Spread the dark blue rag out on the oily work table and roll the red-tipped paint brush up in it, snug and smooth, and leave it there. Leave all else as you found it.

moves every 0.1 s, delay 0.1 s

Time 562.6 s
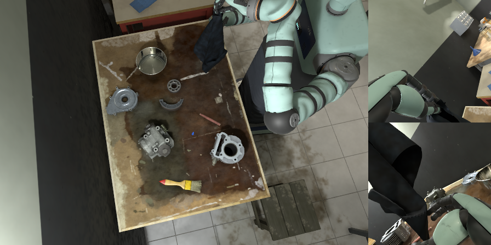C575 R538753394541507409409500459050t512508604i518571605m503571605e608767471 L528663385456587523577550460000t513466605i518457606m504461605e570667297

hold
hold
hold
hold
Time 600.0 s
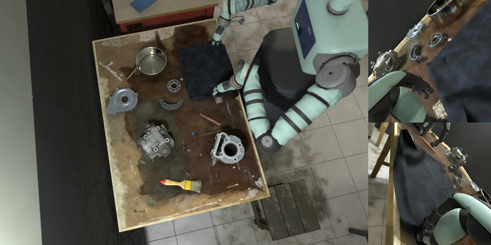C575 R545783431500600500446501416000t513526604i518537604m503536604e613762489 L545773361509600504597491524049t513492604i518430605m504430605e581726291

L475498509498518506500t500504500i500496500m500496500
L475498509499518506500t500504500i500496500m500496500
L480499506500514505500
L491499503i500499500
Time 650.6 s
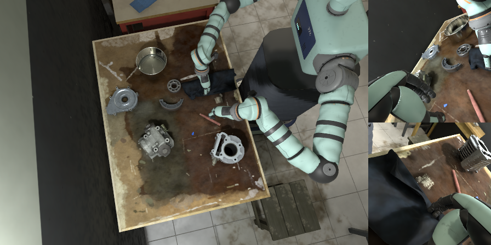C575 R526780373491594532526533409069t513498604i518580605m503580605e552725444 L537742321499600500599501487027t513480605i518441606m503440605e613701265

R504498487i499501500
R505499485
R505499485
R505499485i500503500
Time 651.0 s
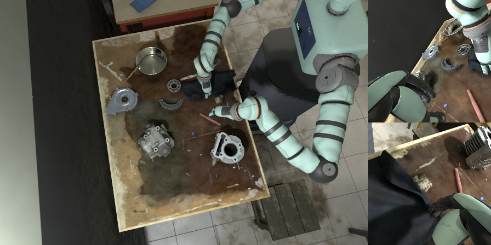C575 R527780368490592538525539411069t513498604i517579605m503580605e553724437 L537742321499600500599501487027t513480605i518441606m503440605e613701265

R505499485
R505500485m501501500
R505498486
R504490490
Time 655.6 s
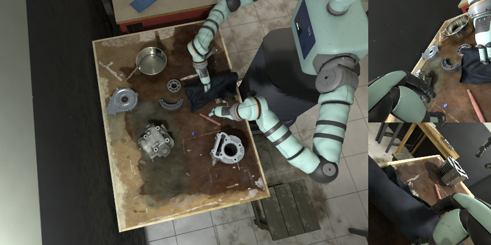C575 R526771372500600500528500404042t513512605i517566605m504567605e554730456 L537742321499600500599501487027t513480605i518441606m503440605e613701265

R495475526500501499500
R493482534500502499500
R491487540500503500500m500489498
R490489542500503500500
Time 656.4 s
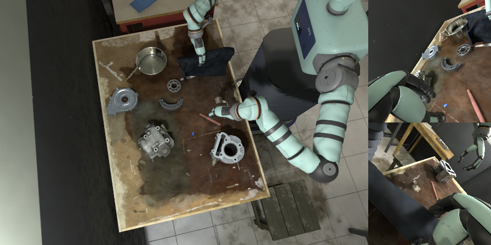C575 R519758400499600499523500403042t513512605i518566605m504567606e555725479 L537742321499600500599501487027t513480605i518441606m503440605e613701265

R499497509
R500498501500500500500
hold
hold
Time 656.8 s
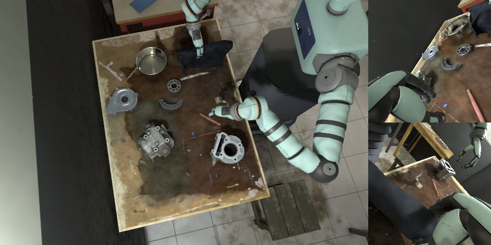C575 R517756406500600500522500402042t513512605i518566605m504567606e556724483 L537742321499600500599501487027t513480605i518441606m503440605e613701265

hold
hold
hold
hold
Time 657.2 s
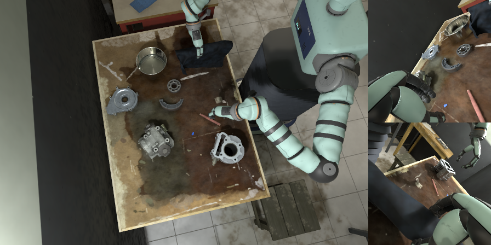C575 R517756406500600500522500402042t513512605i518566605m504567606e556724483 L537742321499600500599501487027t513480605i518441606m503440605e613701265

hold
hold
hold
hold
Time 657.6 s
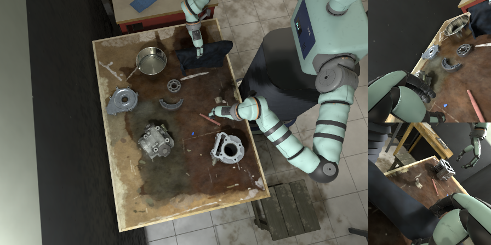C575 R517756406500600500522500402042t513512605i518566605m504567606e556724483 L537742321499600500599501487027t513480605i518441606m503440605e613701265

hold
hold
hold
hold
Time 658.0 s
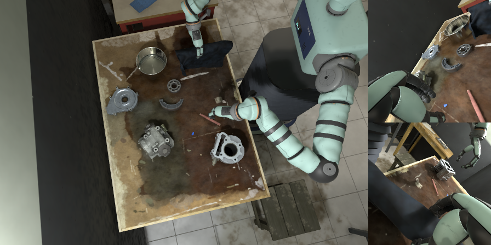C575 R517756406500600500522500402042t513512605i518566605m504567606e556724483 L537742321499600500599501487027t513480605i518441606m503440605e613701265

hold
hold
hold
R501495500493500499500 L505491513501508501500m500501500
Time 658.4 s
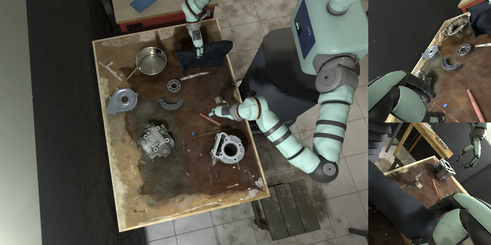C575 R517756406500600500522500402042t513512605i518566605m504567606e556724483 L537742321499600500599501487027t513480605i518441606m503440605e613701265

R501491499487500497500 L509484526503515502500t500502500i500498500m500499500
R502490499484500496500 L510481531504518503500t500506500i500494500m500495500
R502491499484501497500 L509481530505518503500t500502500i500499500m500499500
R501491499484501497500 L509481530505518503500t500506500i500495500m500495500
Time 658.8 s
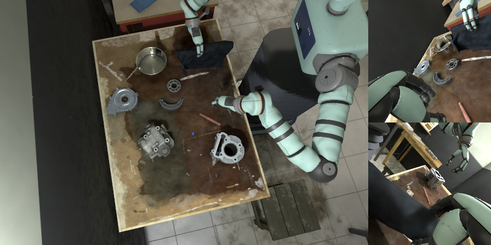C575 R518753405504598478521478405042t513511605i518566605m504567606e560729485 L541735333496600506593506463034t513484605i518437606m503437605e611701265

R501491498484500496500 L509481530505519503500t500501500i500499500m500499500
R501491498484500496500 L509482530505519503500t500506500i500493500m500493500
R501491498484500497500 L509482531505518502500t500501500i500499500m501499500
R502492498484500497500 L507484532504518502500t500506500i500494500m501494500
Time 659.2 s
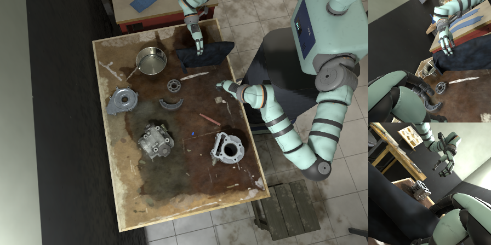C575 R518749403509589456519455413042t513511605i518565605m504567606e563735485 L544727346495599514579512440042t513488605i518433606m503433605e606702267

R502492498484500496500 L506486533505519503500t500502500i500499500m500499500
R502492498484500496500 L503489535505518504500t500507500i500494500m500494500
R502493497483500496500 L501492538505517505500t500502500i500498500m500498500
R502494496482500496500t502529493 L497496540505517505500t500507500i500493500m500493500e469525524
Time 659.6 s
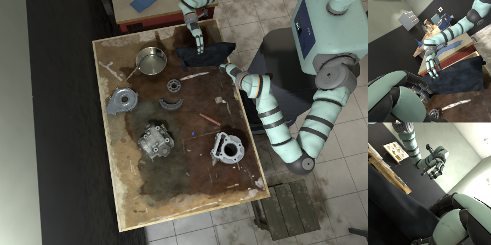C575 R518746401514575435516433427043t513511605i518565605m504567606e567741482 L546723362494597522559521422052t513493605i518429606m504428606e595708273

R502494496482500496500 L495500542505516506500t500504500i500496500m500496500e469528529
R502495496482500496500 L494502544505516507500t500507500i500493500m500493500
R502495496481500496500e509517479 L493503544506516507500i500496499
R502495495481500496500e511519471 L492503544506516506500t500506499i500495499m500495499
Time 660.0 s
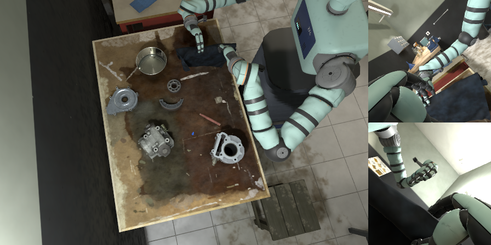C575 R519743398518552417511415449043t513511605i518565605m504567606e572748475 L543724381492595531535531412065t512499605i518422606m504422606e582719287

R503495495483500496500e510517469 L493502541505515506500m500497500
R502496497490500498500e506509480 L496501525503509504500m500498500
Lt500501500
L501499500
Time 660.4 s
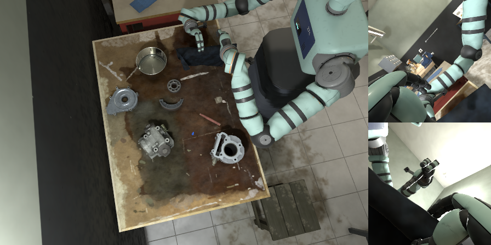C575 R519742397520537409508407463042t513511605i518565605m504567606e575753467 L540725393493593536520537409072t512503604i518419605m503419605e575723296

R502499500500500500500
hold
L501499500
R501498500
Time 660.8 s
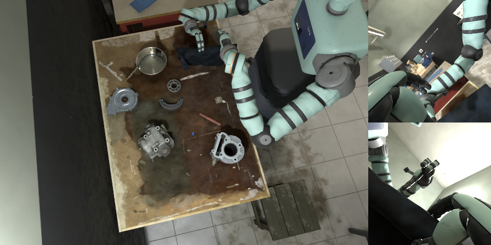C575 R519742397520537409508407464042t513511605i518565605m504567606e575753466 L540725393492593536520537409072t512503604i518419605m503419605e575724296

L501499499
hold
hold
hold
L500510505t500497501i500503501m500501500
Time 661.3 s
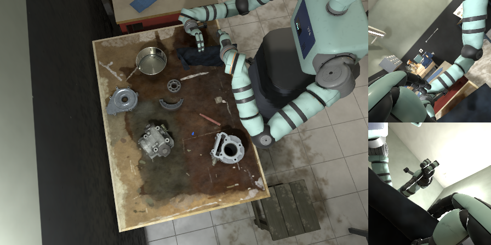C575 R519742397520537409508407463042t513511605i518565605m504567606e575753466 L540725393492593536520537409072t512503604i518419605m503419605e576724296

L499522510t500491501i500507501m500503500
L498526511t500496500i500504500m500504500
L498525511t500494500i500503500m500502500
L499525511500500501500t500502499i500499499m500502500
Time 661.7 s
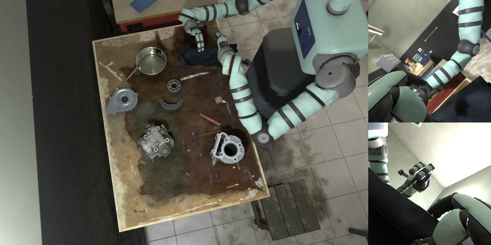C575 R519742397520537409508407463042t513511605i518565605m504567606e575753466 L539736397492593536520537409061t513497605i518424606m504422605e577731300

L500523510t501500500i500501500
L500514506t501489500i500508500m500505500
Lt500499500i500501500m500502500
Lt500494500i500504500m500503500
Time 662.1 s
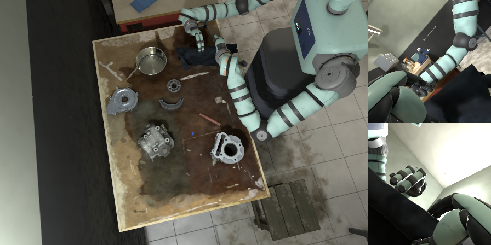C575 R519742397520537409508407463042t513511605i518565605m504567606e575753467 L539743400492593536520537409052t513492605i518429606m504425605e579735303

Lt499504500i500497500m500500499
Lm500500499
Lm500499500
Lt500498500i500504500m500505501
Lt500498500i500504500
Lt500498499i500504500m500505500
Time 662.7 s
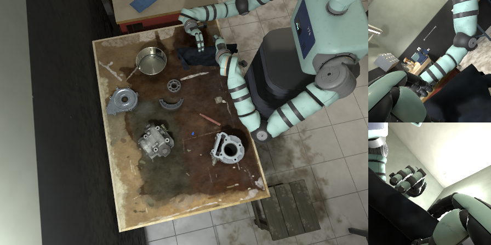C575 R519742397520537409508407463042t513511605i518565605m504567606e575753466 L539743400492593536520537409053t513494605i518428606m504428605e579735303

Lt500498500i500504500m500505500
Lt500497500i500504500m500505500
Lt500496500i500505500m500505500
Lt500496500i500505500m500505500
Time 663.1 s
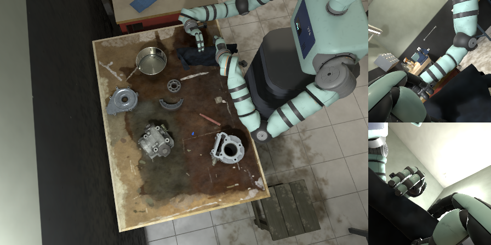C575 R519742397520537409508407463042t513511605i518565605m504567606e575753466 L539743400492593536520537409046t513492605i518432606m504434605e579735303

Lt500496500i500505500m500505500
Lt500496500i500506500m500505500
Lt500495500i500506500m500505500
Lt500495500i500506500m500505500
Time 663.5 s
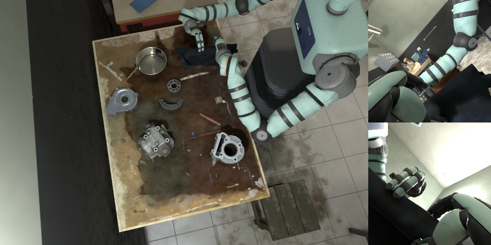C575 R519742397520537409508407463042t513511605i518565605m504567606e575753466 L539743400492593536520537409034t513486605i518440606m504440605e579735303

Lt500495500i500506500m500505500
Lt500495500i500506500m500505500
Lt500494500i500506500m500505500
Lt500494500i500507500m500505500
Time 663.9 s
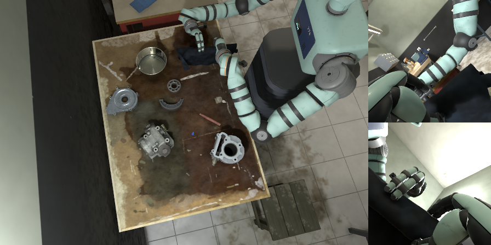C575 R519742397520537409508407463042t513511605i518565605m504567606e575753466 L539743400492593536520537409021t513480605i518447606m504447605e579735303

Lt500494500i500507500m500505500
Lt500494500i500507500m500506500
Lt500493500i500508499m500506500
Lt500491499i500509497m500507499
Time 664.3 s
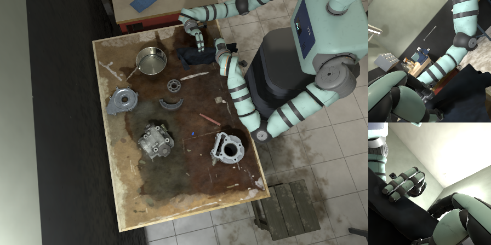C575 R519742397520537409508407463042t513511605i518565605m504567606e575753466 L539743400492593536520537409012t513477606i518453607m504452606e579735303

Lt500496499i500507498m500508499
Li499504499m500506499
Lt501482496i498509497m500505497
Lt503471491i498514494m500508495
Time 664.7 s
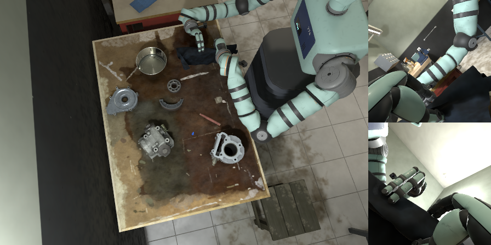C575 R519742397520537409508407464042t512511605i518565605m504567606e575753466 L539743400492593536520537409011t512479606i518456606m503455607e579735303

Lt504463485i498520490m501511493
Lm501512493
hold
hold
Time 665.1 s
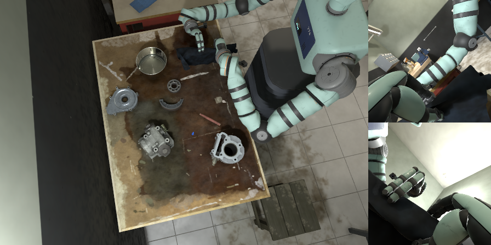C575 R519742397520537409508407464042t512511605i518565605m504567606e575753466 L539743400492593537520537409009t512476606i517456606m502454607e579735303

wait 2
L501499500500500500500
hold
Rt502522496i499487498m500491498
Rt501509499i499497500m500497499
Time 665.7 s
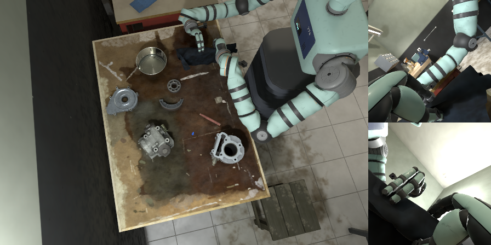C575 R519742397520537409508407464042t512511605i518565605m504567606e575753466 L539743400492593537520538410009t512476606i517456606m501454606e579735303

Rt501499500i500505500m500503500
Rt501498500i500505500
Ri500505500m500503500
Ri500502500
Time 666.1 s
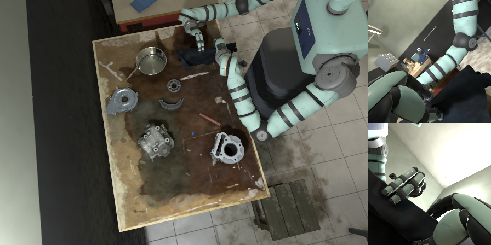C575 R519742397520537409508407464048t513509605i518570605m504570606e575753466 L539743400492593537520537409009t512476606i517455606m501454606e579735303

Rt500499500
Rt500496500i500503500m500503500
Rt500495500i500505500m500505500
hold
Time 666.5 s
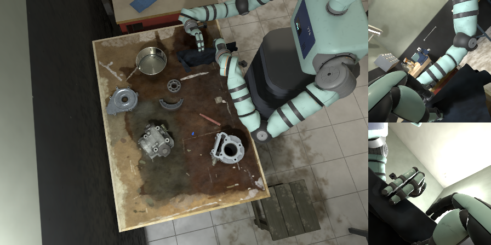C575 R519742397520537409508407463055t513505605i518573605m504573606e575753466 L539743400492593537520537409009t512476606i517455606m501454606e579735303

hold
R500497504
R496489522e497497505
R492483538e496494512 L501499500
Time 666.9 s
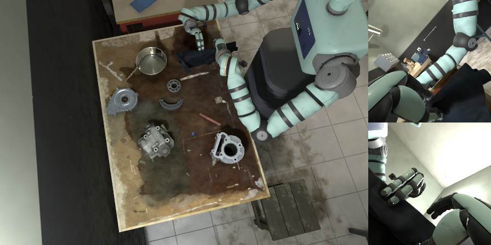C575 R518740401519538409508407463059t513503605i518575605m504575605e575753468 L539743400492593537520537409009t513476606i517455606m501454606e579735303

R492484538502501499500e495493512 L501501500498500500500
R491488531504502498500t500499500e496493512 L501503499496500499500
R492492523509505496500t500504500i500496500m500498500e497493515 L502505497493500499500
R492495517513508495500t500502500i500498500e500494519 L502507496489500498500
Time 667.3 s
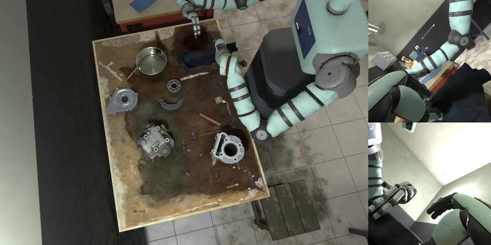C575 R514736415517544412503410456058t513504605i518574605m504575605e574750474 L539745399493595531520532407009t513476606i517455606m501455606e578734303

R492497513514509494500t500504500i500497500 L502508497488500497500
R492499511514509494500t500511500i500492500m500495500 L502508497488500497500
R492499510515509494500t500501500i500498500m500499500 L502508497488500498500
R492500509515509494500t500506500i500495500m500496500 L502509497487500498500
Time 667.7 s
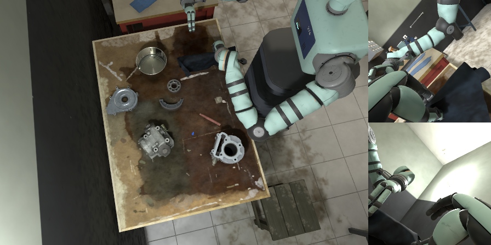C575 R510736421511561422488423438046t513511605i518568605m504571606e574747483 L539750397497599513521513403009t513476606i517455606m501454606e573728304

R492500508514509494500t500496500i500503500m500500499 L502509496487500497500i498522489e490491509
R492500508514509494500t500498500i500502500m500499500 L503509496488500497500e490492509
R492500508515508494500 L502510496488500498500e490490509
R492500508515508494500t500500499i500499500 L502510496488500498500
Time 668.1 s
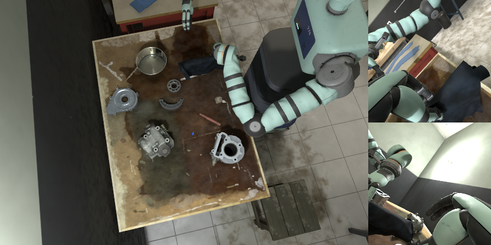C575 R506738425508576436472440425049t513509605i518570605m504570605e572742489 L540755395501600494522494403009t512476606i518455606m501454606e568724308

R491499508515509494500t500505500i500495500m500498500 L503509497488500497500
R491500508515509494500t500502500i500498500 L503510497488500497500
R492500507515509494500t500505500i500497500m500497500 L502510496488501497500
R493500507513508495500t500499500i500501500m500499500 L502508496489500498500
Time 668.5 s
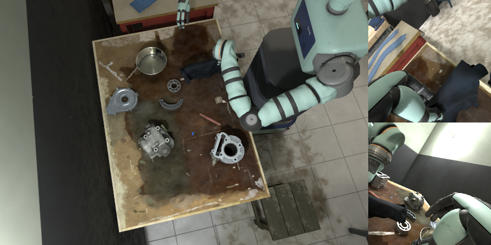C575 R502739429509587451458458419044t513512605i518567605m504569605e570736493 L541760393505597478521477405009t512476606i518455606m501454606e565720311

R496499504508504498500 L502504498493500499500
L501500499
hold
hold
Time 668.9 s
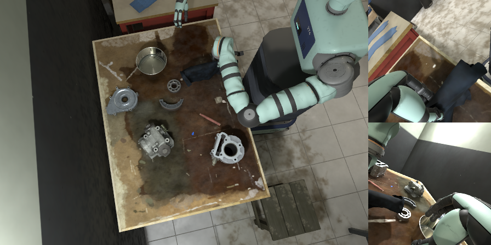C575 R500739431509591459453468418044t513511605i518568605m504568605e568732495 L541762392507595470520469407009t512476606i518455606m501454606e563718314

hold
hold
R501498499
R501497498
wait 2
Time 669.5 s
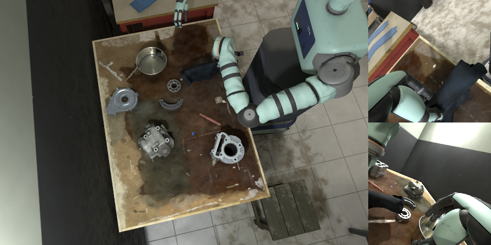C575 R500739430509591459453468418044t513511605i518568605m504568605e568732495 L541762392507595470520469407009t512476606i518455606m501454606e563718314

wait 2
L502508499502500505500
L502517497504499509500
L504518490500499506500
L506516482495500501500
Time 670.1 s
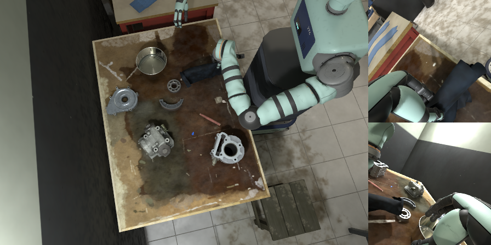C575 R500739430509591459453468418044t513511605i518568605m504568605e568732495 L541767391500596473523473406009t512476606i518455606m501454606e566723311

L506516479493500499500
L506515479493499498500
L505513481490499497500
L505512483487499496500
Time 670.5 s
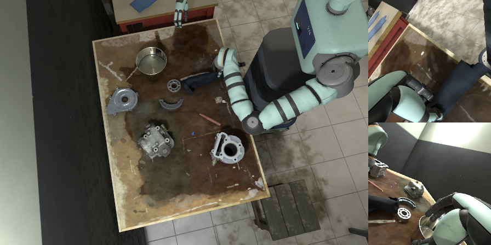C575 R500739430509591459453468418044t513511605i518568605m504568605e568732495 L543774382502593463523463410009t512476606i518455606m501454606e568723308

L504510486485499496500
L503509489484499495500
L502507493483499494500
L502505496483500494500
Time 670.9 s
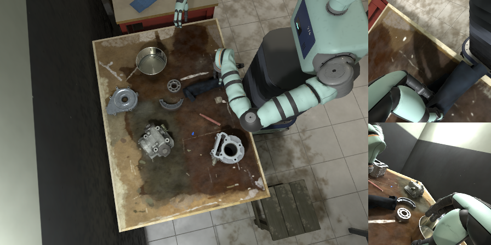C575 R500739430509591459453468418044t513511605i518568605m504568605e568732495 L544779376509581442521442421009t512476606i518455606m501454606e564719315

L501504499484500495500e490496528
L500503500486499495500
L500501500491499497500
L501499500497500499500
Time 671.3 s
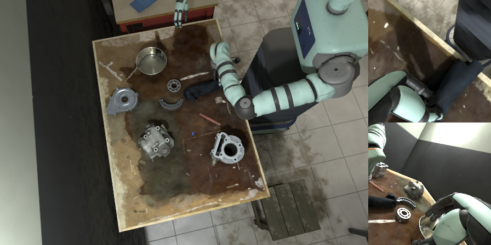C575 R500739430509591459453468418044t513511605i518568605m504568605e568732495 L544781375515565426516424437009t512476606i518455606m501455606e560717325

hold
hold
hold
hold
